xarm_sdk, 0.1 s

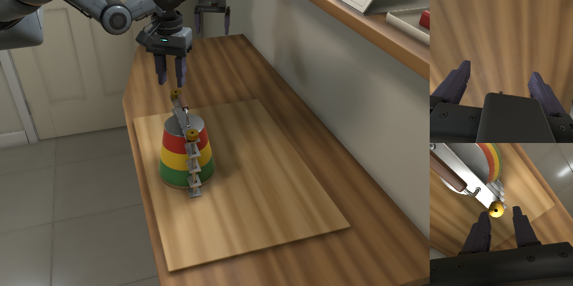R 347 -164 222, 0 0 -100, -81 58 0, 36. L 616 336 119, 0 0 -100, 91 -42 0, 94. Base. Camera 172 -986 673, 26 75 -61, 95 -32 0
right.set_servo_cartesian([346.5, -164.4, 221.9, -179.7, -0.1, -125.4])
right.set_gripper_position(326)
left.set_servo_cartesian([615.9, 336.0, 119.5, 180.0, -0.1, 65.0])
left.set_gripper_position(850)
base.move(0.0, 0.0, 0.0)

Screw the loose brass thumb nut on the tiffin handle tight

right.set_servo_cartesian([330.3, -142.6, 248.5, -179.8, -0.2, -125.4])
left.set_servo_cartesian([615.9, 336.2, 119.3, 180.0, -0.1, 65.0])
base.move(0.0, 0.1, 0.0)
